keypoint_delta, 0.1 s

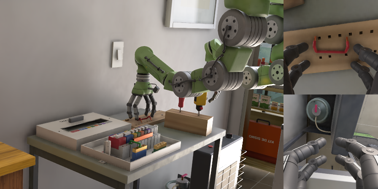R 362 391 1863, 0 100 0, 90 0 -44, 14, tips 19 -15 146, 18 15 147, -18 15 147, -18 -16 147. L 34 434 1617, 4 100 -4, -71 0 -71, 78, tips 18 47 147, 18 -47 147, -18 -48 147, -18 47 147. Base. Camera 1313, 2 21 98, 100 -8 0

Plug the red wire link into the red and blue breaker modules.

R500500500504500498496500502t500500500i500499500m500500500r500500500 L500505500497501496503501503t500501500i500500500m500500500r500500500 B500500500
